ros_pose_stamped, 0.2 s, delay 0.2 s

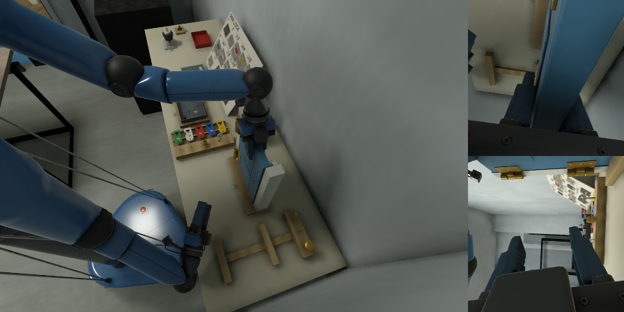R 340 -257 120, 73 65 21, 23 5 -97, 55. L 540 -250 274, -9 -27 -96, 95 -31 0, 28. Base. Camera 266 -491 862, 31 39 -86, 82 -58 3
right_pose: {position: {x: 0.3401, y: -0.2567, z: 0.1199}, orientation: {x: -0.587, y: 0.225, z: -0.362, w: 0.689}}
right_gripper: {position: 0.0551}
left_pose: {position: {x: 0.5403, y: -0.2498, z: 0.2741}, orientation: {x: 0.800, y: 0.582, z: -0.118, w: 0.084}}
left_gripper: {position: 0.0281}
base: {forward: 0.0000, left: 0.0000, turn_left: 0.000}

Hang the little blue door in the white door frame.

right_pose: {position: {x: 0.3397, y: -0.2564, z: 0.1204}, orientation: {x: -0.587, y: 0.225, z: -0.362, w: 0.689}}
left_pose: {position: {x: 0.5428, y: -0.2501, z: 0.2758}, orientation: {x: 0.798, y: 0.586, z: -0.110, w: 0.089}}
left_gripper: {position: 0.0000}
base: {forward: 0.0001, left: -0.0001, turn_left: 0.000}
